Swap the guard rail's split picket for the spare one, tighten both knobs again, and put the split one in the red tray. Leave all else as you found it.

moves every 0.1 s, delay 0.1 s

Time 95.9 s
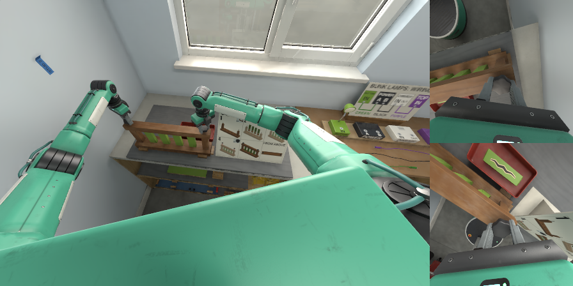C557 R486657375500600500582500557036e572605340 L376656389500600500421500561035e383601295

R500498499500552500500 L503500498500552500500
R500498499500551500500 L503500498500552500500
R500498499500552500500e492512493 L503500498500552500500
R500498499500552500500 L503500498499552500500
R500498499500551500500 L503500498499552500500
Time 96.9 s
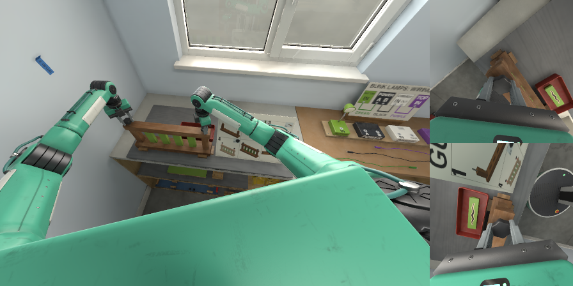C557 R486657375500600500526500403036e565621329 L376656389500600500584500555035e378595295

hold
L503500499499500500500
hold
hold
R500498499500499500519 L503500498500500500519
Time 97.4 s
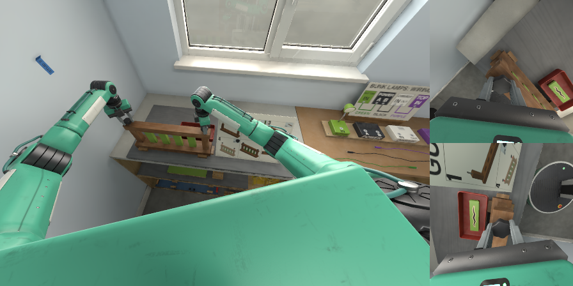C557 R486657375500600500522500402036e564622329 L376656389500600500586500551035e378595295

hold
L500499499499499500500
L500498499
R501500498500496500500 L501498499500496500500
R501500498500478500500 L501498498500478500500
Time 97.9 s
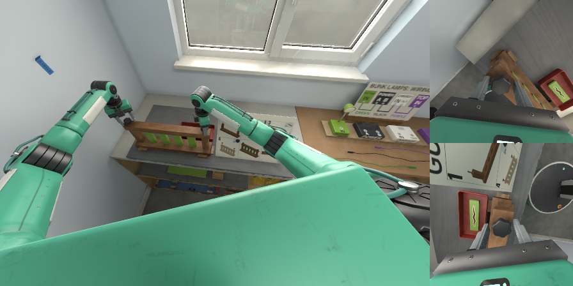C557 R486656375500600500523500403055e564622329 L376657388500600500585500552054e378595295

R501499499500458500500 L501498498500458500500
R501498500500448501500e509482514 L501499499500448501500
R502499500500446501500 L501499499500446501500
R501499499500447500500 L501498499500447500500e505501504
R501499499500447500500 L501498499500446500500
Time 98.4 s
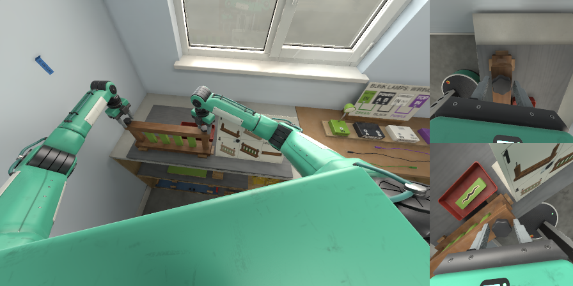C557 R486657375500600500587500451055e568615333 L376657388500600500520500598054e380597295

R501498499500446500500 L500498499500446501500
R501499499500447500500e504483510 L501499498500447501500
R501499499500447500500 L501498499500446500500
R501499499500447500500 L501499499500447500500
R501499498500446500500 L501499498500447500500
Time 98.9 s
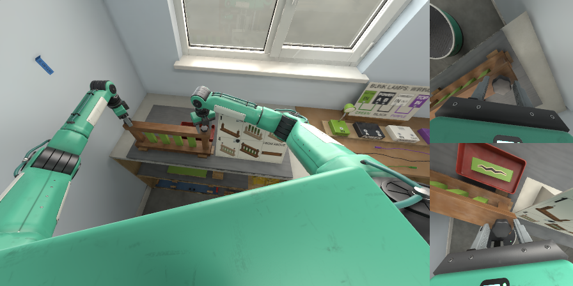C557 R486657375500600500588499548055e571607339 L376656389501600500428500569054e381599295

R501498499500447500500 L501498499500447500500
R501498499499447500500e500484508 L501498499500446501500
R501499499500447500500 L501499498500446501500
R500499499500447500500 L501499499500447500500
R500499499500446500500 L501498499500447500500e507501505
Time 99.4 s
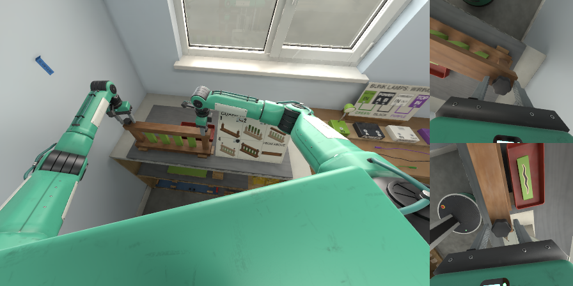C557 R486657375500600500517500599055e573599342 L376657388500600500401500486054e385603295

R500498500500447500500 L501498499500447500500
R501499499500447500500 L500498499500447501500
R501498499500447501500e500487505 L501499498500446500500
R502499498500447500500 L501499498500446500500
R501499499500446500500 L501498499500447501500
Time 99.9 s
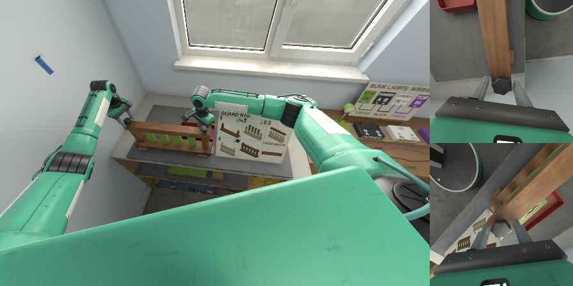C557 R486656375500600500419500559055e574593345 L376657388501600500469500405054e388606296

R500499499500447500500 L501498499500448501500
R501498500500447500500 L501499499501447500500
R501499498500447500500 L500499499501446500500e508502504
R501499499500447501500 L501498499500447500500
R501499499500450501500e498490504 L501498498500450501500
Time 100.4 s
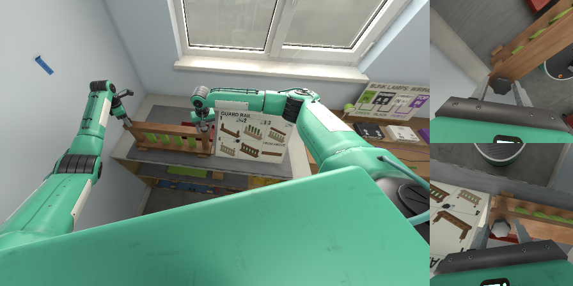C557 R486656375501600500404501473055e574588347 L376657389501600500555500417054e393609296

R501499499500470500500 L501499498500470501500
R501499499500489500500 L501499499500489500500
R500499498500498500500
hold
R500499499500500500460 L501498499500500500460
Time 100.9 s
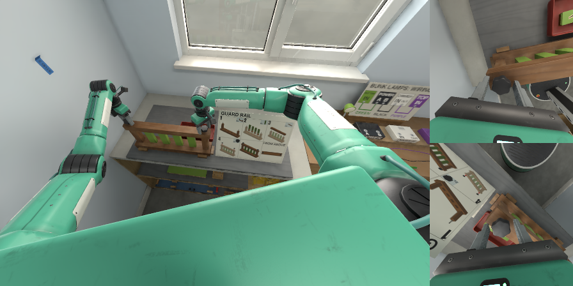C557 R486656375500600500427500431055e574585348 L376656389501600500588499452054e395610297

R501499499500500500460 L501498499500500500460
R501499499500501500460 L501498499500500500460
R501499498500501500490 L500499498500500500490
R501499498500504500490 L500499498500504500490
R501499498500522500490 L500499498500523500490
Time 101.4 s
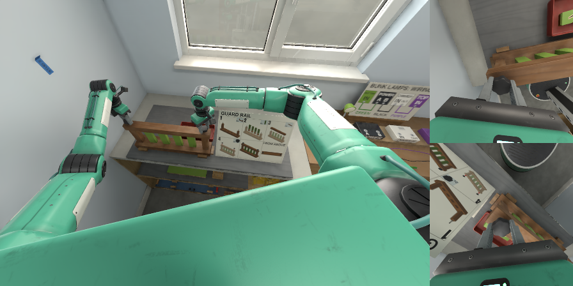C557 R486656375500600500426500432036e574585348 L376656389501600500587499451036e395610297

R501499498500542500500 L500499498501543500500
R501499498500551500500 L500499498501551500500
R500499498500554500500 L500499499500553500500
R500499498500555500500e497509497 L500499499500554500500e491488502
R500499499500553500500 L500499499501554500500
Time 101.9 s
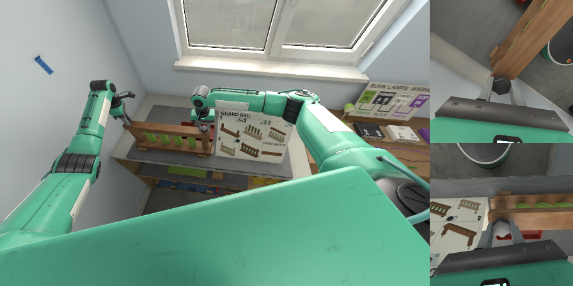C557 R486656375500600500400500508036e574589346 L376656389500600500524500403036e392608297

R500499499500553500500 L500499499500554500500
R500499499500554500500 L500499499500553500500
R500499499500554500500 L500499499500554500500
R500499499500554500500e497510496 L500499499500554500500
R500500499500554500500 L500499499500554500500
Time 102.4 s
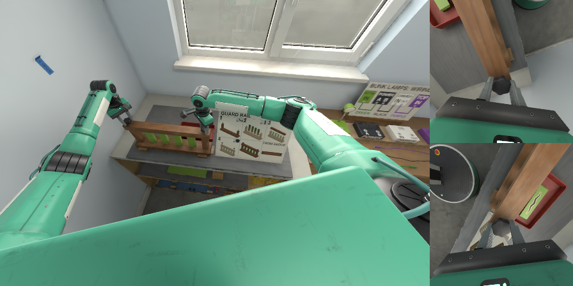C557 R486656375500600500452500588036e574595344 L376656389500600500431500428036e387605296

R500500499500554500500 L501499500500554500500
R500500499500553500500 L501500500500554500500
R500500500500554500500e495511495 L501500500500555499500
R500500500500554500500 L501500499500554499500
R500500500500554500500 L501500499500554500500
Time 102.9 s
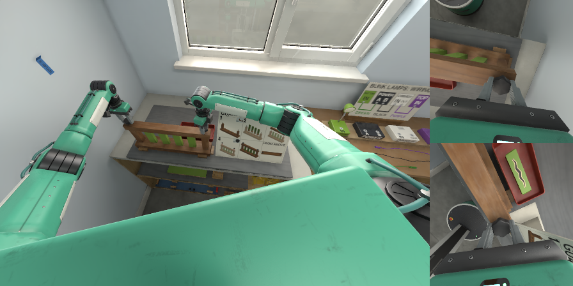C557 R486656375500600500549500587036e573601342 L376657389500600500402500520036e384602296

R500500500500554500500 L502500499500554500500
R500500500500554500500 L502500499500554499500
R500500500500553500500e493512494 L502500499500553499500
R500500500500554500500 L502500499500554500500
R501500501500554500500 L502500499499554500500
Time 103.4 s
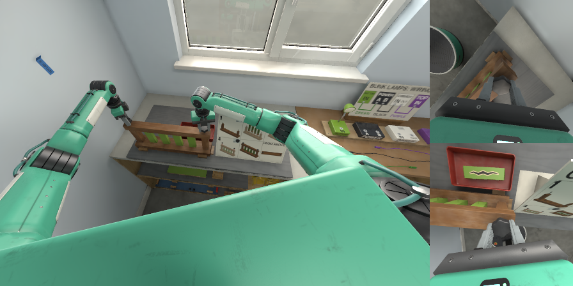C557 R486656375500600500600500504036e571609338 L375656389500600501465500594036e381599296

R501500501500553500500 L502500499499553500500
R501500500500553500500 L502500498499553500500e499491504
R501500500500554500500 L502500498500554500500
R501500500500553500500e490513491 L502500498499553500500
R502500500500551500500 L502500498499551500500
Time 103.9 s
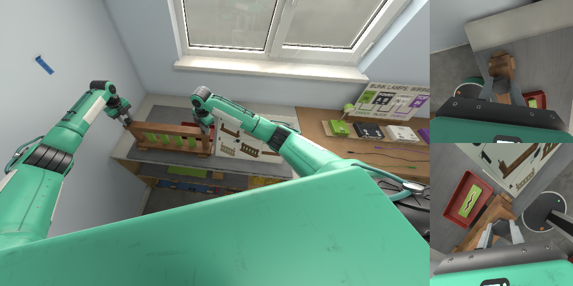C557 R486656375501600500566500425036e567617332 L376656389500600501552499586035e379595295

R502500500500532500500 L502500498499532500500
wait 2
R502500500500500500500 L502500497499500500500
hold
R502500500500500500519 L502500497499500500519
hold
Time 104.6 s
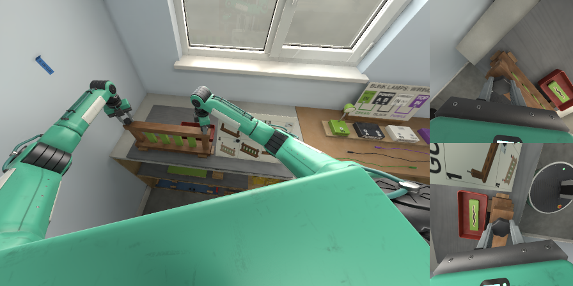C557 R486656375500600500523500403036e565621329 L376656389500600501586500551035e378594296

L501500498
L501498499500499500500
R501498499500496500500 L501498499500496500500
R500498498500478500500 L500498499500477500500
R500499499500458501500 L501498499500457500500
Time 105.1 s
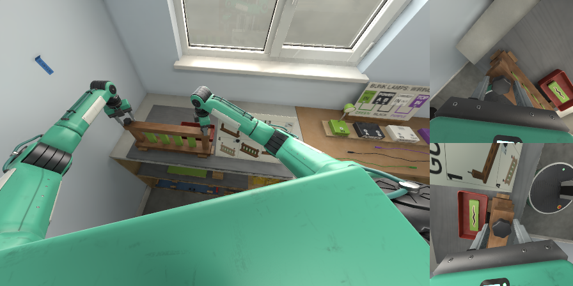C557 R486656375501600500525500403055e565621329 L376657389500600500585500553054e378594295

R501500499500448501500e509483513 L502499499500448501500
R502499499500446500500 L502499499500447501500
R502498499500447500500 L502498499500447500500
R501499499500447500500 L501498498500446500500
R500499499500446500500 L500499498500446501500e506501504
